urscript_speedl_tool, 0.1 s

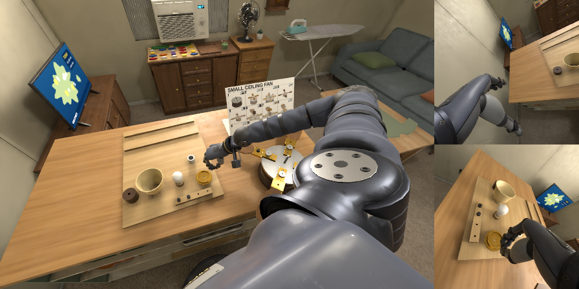R -13 634 395, -1 100 0, -99 0 12, 6, tips 15 37 124, 24 56 126, 6 59 125, -10 42 56, -22 42 51. L -465 278 -37, 0 100 0, 64 0 -77, 96, tips 15 12 123, 21 -106 124, 4 -106 125, -13 -107 122, -28 -104 102. Base. Head -40 50. Camera 761, 0 77 64, 100 0 0

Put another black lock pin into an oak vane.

speedl(in_tool([-0.188, -0.189, -0.070, -0.01, -0.03, 0.65]), a=5) # right
rq_move(255) # right
set_thumb([0.000, 0.000, 0.000]) # right
set_index([0.000, 0.000, 0.000]) # right
set_middle([0.000, 0.000, 0.000]) # right
set_ring([0.000, 0.000, 0.000]) # right
set_little([0.000, 0.000, 0.000]) # right
speedl(in_tool([0.000, 0.000, 0.000, 0.00, 0.00, 0.00]), a=5) # left
rq_move(0) # left
set_thumb([0.000, 0.000, 0.000]) # left
set_index([0.000, 0.000, 0.000]) # left
set_middle([0.000, 0.000, 0.000]) # left
set_ring([0.000, 0.000, 0.000]) # left
set_little([0.000, 0.000, 0.000]) # left
set_base([0.000, 0.000, 0.00])
set_head([0.00, 0.00])
